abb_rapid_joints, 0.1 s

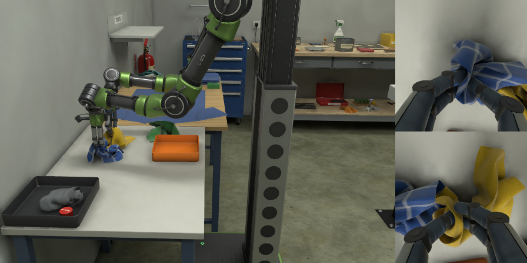R joints -2 16 81 39 -91 100, 575 -138 81, 0 0 -100, -11 -99 0, 0, tips 0 -10 147, 12 -1 144, -12 0 145. L joints -15 21 73 38 -81 109, 587 17 81, -1 0 -100, 10 -100 0, 0, tips 0 15 146, 12 1 144, -12 1 145. Torso joints 708. Base. Camera 180 1397 686, 0 -93 -37, -100 -1 1
T_ROB_R: MoveAbsJ [-1.6,16.1,81.2,39.3,-90.6,100.4], vmax, fine, tool0;
T_ROB_R: g_MoveTo 0.0;
T_ROB_R: Set_thumb [0.0,-10.4,147.1];
T_ROB_R: Set_index [11.5,-1.2,144.0];
T_ROB_R: Set_middle [-11.5,0.1,145.3];
T_ROB_L: MoveAbsJ [-15.0,21.4,73.4,37.6,-81.0,109.1], vmax, fine, tool0;
T_ROB_L: g_MoveTo 0.0;
T_ROB_L: Set_thumb [0.0,15.2,146.2];
T_ROB_L: Set_index [11.5,0.7,144.2];
T_ROB_L: Set_middle [-11.5,0.9,145.0];
Set_torso [708.0];
Set_base [0.0,0.0,0.0];

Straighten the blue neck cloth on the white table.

T_ROB_R: MoveAbsJ [-4.4,16.5,78.3,38.9,-86.0,101.5], vmax, fine, tool0;
T_ROB_R: g_MoveTo 0.5;
T_ROB_R: Set_thumb [0.0,22.2,127.3];
T_ROB_R: Set_index [11.5,-18.3,134.6];
T_ROB_R: Set_middle [-11.5,-17.6,134.2];
T_ROB_L: MoveAbsJ [-12.4,21.2,71.5,38.0,-80.2,106.7], vmax, fine, tool0;
T_ROB_L: Set_thumb [0.0,-16.2,128.5];
T_ROB_L: Set_index [11.5,15.7,136.1];
T_ROB_L: Set_middle [-11.5,18.9,134.1];
Set_base [0.0,0.1,0.0];
